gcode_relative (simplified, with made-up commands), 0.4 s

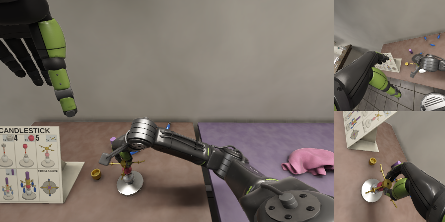R 477 -144 145, 0 0 -100, 98 20 0, 23, tips 15 28 124, 24 66 125, 6 66 125, -10 43 56, -22 42 51. L 358 -51 513, 0 0 -100, -100 0 0, 96, tips 15 12 123, 21 -106 124, 4 -106 125, -13 -107 122, -28 -104 102. Base. Camera 95 -53 624, 66 -48 -58, -59 -81 0

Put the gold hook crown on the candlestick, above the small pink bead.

T1 G91 G1 X-0.3 Y0.2 Z-7.8 A0.0 B0.0 C0.0 S7.8
